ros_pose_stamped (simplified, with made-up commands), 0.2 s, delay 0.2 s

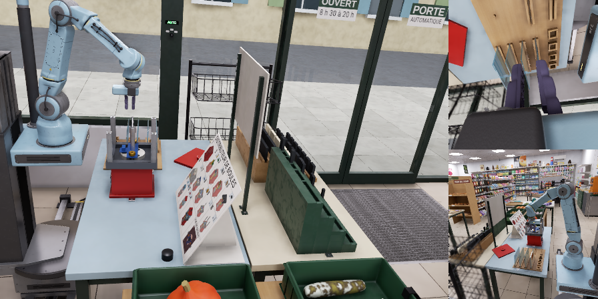R 403 -153 1066, -1 0 -100, -100 2 1, 16. Base. Camera 423 -1762 1625, 22 88 -42, 98 -20 9
pose: {position: {x: 0.4034, y: -0.1528, z: 1.0660}, orientation: {x: 0.700, y: -0.715, z: -0.005, w: 0.005}}
gripper: {position: 0.0155}
base: {forward: 0.0000, left: 0.0000, turn_left: 0.000}

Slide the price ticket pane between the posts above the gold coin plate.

pose: {position: {x: 0.4057, y: -0.0614, z: 1.0203}, orientation: {x: 0.698, y: -0.716, z: -0.007, w: 0.008}}
base: {forward: 0.0000, left: -0.0001, turn_left: 0.000}
